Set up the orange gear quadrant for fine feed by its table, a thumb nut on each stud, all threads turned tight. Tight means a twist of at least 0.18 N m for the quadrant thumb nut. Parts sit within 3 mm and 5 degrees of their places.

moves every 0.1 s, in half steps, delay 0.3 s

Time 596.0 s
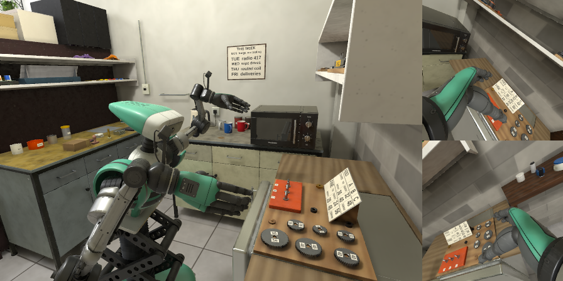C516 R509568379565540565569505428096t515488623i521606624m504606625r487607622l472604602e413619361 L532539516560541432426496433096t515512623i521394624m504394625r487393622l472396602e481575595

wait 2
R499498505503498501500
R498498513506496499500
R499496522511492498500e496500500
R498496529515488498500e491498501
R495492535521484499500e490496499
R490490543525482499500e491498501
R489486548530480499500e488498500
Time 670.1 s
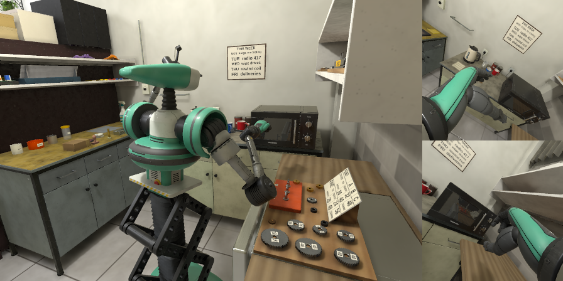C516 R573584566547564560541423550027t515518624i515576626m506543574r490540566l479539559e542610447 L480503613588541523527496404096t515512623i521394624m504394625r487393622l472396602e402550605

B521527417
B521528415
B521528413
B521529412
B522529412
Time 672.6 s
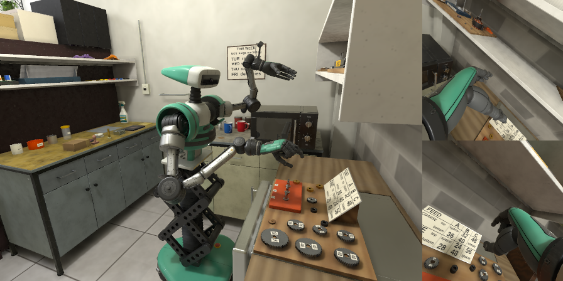C516 R579584458571564471559424475027t515518624i515576626m506543574r490540566l479539559e457610454 L599503560546542422415496448096t515512623i521394624m504394625r487393622l472396602e567550634

hold
hold
hold
hold
Rt500497501i501503501m500500503
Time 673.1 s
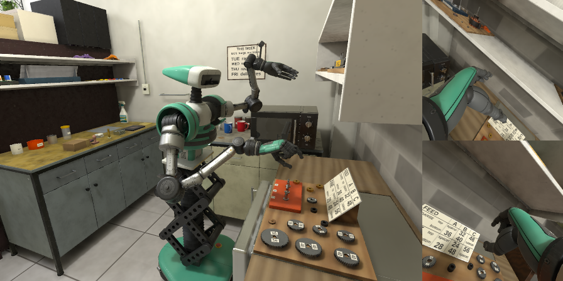C516 R578584457570564470559424474027t515518624i515576626m506543574r490540566l479539559e457610454 L600503559545541421414496449096t515512623i521394624m504394625r487393622l472396602e569550633

Rt499489501i502512501m499502518
Rt500479500i505522500m498522540
Rt500475498i506523498m499547546
Rt500480497i506515498m501559530
Rt500489498i504508498m502537510
Rm502521500
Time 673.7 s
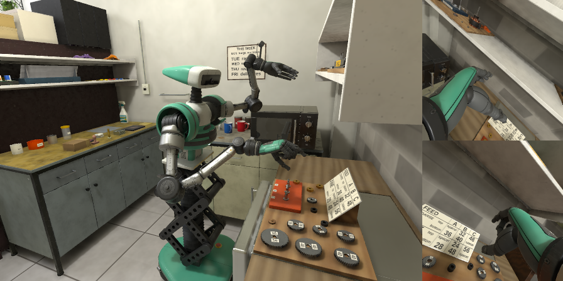C516 R578584457570564470559424474056t515503625i518594627m505553606r490540566l479539559e457610454 L600503559545542421414496449096t515512623i521394624m504394625r487393622l472396602e569550633

hold
hold
hold
hold
hold
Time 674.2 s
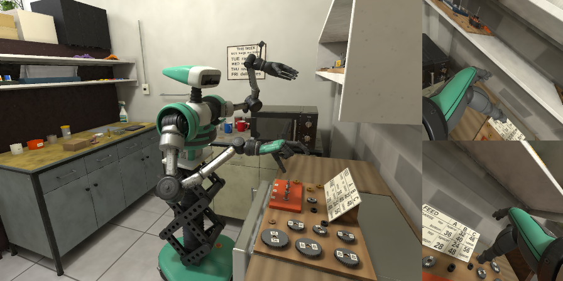C516 R578584457570564470559424474096t515488623i523605624m507606625r490540566l479539559e457610454 L600503559545542421414496449096t515512623i521394624m504394625r487393622l472396602e569550633

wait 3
R509506507505498516500
R518512515510494533500
R523514519517492548500
R523514519519490556500
R523512519520488560500
R525512518520488560500
R525514518520490558500
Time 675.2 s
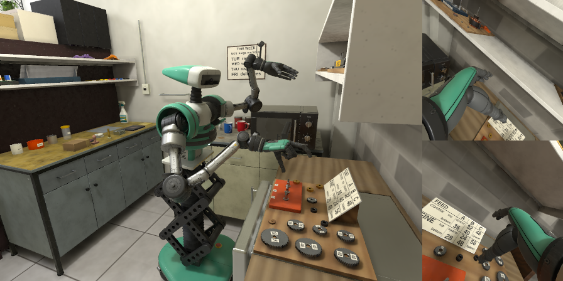C516 R581587460557579477574439471096t515488623i523605624m507606625r490540566l479539559e466606451 L600503559545542421414496449096t515512623i521394624m504394625r487393622l472396602e569550633

R523516519519490552500
R519512517514492538500
R512508512509496523500
R505504504
R501502502501500502500
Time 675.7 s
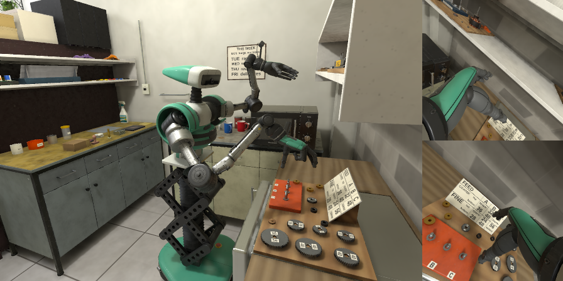C516 R585592465510599496596489473096t515488623i523605624m507606625r490540566l479539559e491595451 L600503559545542421414496449096t515512623i521394624m504394625r487393622l472396602e569550633

hold
hold
hold
hold
hold
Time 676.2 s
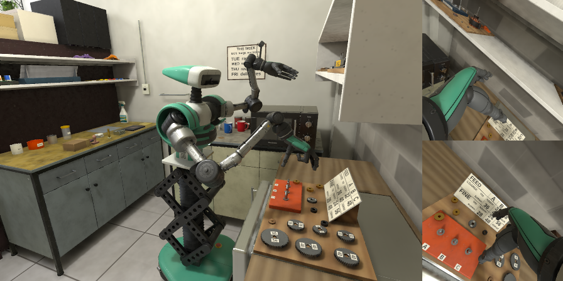C516 R587593467500600500597501475096t515488623i523605624m507606625r490540566l479539559e496593453 L600503559545542421414496449096t515512623i521394624m504394625r487393622l472396602e569550633

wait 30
R505514492t500508501i500492501m500496500
R512532481499500498500t500514501i500486501m500491500
R522556471499498498500t500515501i500485501m500488500
R530572461498496497500t500513500i500487500m500488500
R535582456498496497500t500513500i500488500m500488500
R534584455500496496500t500513500i500488500m500488500
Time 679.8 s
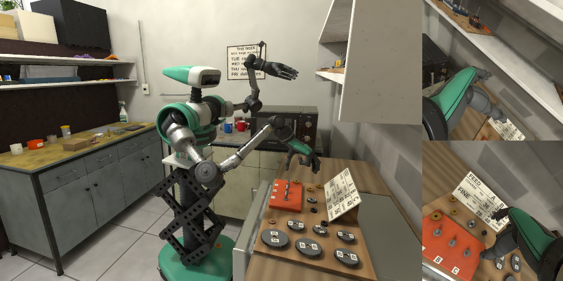C516 R588596465500600500597500475090t515495624i523597625m507602625r490540566l479539559e495594453 L600503559545541421414496449096t515512623i521394624m504394625r487393622l472396602e569550633

R529574462500498496500t500513500i500488500m500488500
R524558470498498497500t500510500i500495500m500488500
R516536479t500502500i500495500m500489500
R507520489t500502500i500497500m500495500
Rt500499500i500499500m500499500
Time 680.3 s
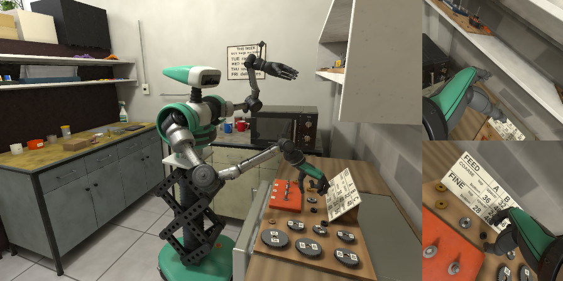C516 R597617454503600499598497478046t515518624i523575625m507581625r490540566l479539559e492598454 L600503559545542421414496449096t515512623i521394624m504394625r487393622l472396602e569550633

Rt500506499i500497499m500498499r500500499l500500499
Rt500501500i500499500m500498500r500500501l500500501
Rt500503500i500498500m500498500r500501500l500499500
Rt501509499i500495500m500495499r500500498l500500498
Rt500502500i500499500m500499500r500500499l500500499
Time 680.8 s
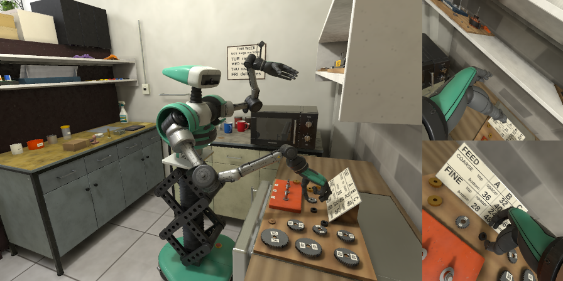C516 R599621452503600499598496479035t515522624i523571625m506573625r490540566l479539559e492599455 L600503559545542421414496449096t515512623i521394624m504394625r487393622l472396602e569550633

Rt500498500i500502500m500501500r500500501l500500501
hold
R500502500r500500501
R502516499502500499500
R502532499
